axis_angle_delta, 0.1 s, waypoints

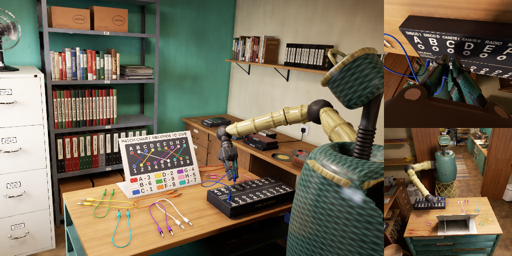R 735 -89 944, -64 13 -76, -20 -98 0, 12. Camera -450 802 1575, 85 -46 -26, -46 -88 5

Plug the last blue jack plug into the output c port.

position: 0.0 0.0 -0.9; rotation: 0.09 -1.00 -0.04 0.2; gripper: 0.0
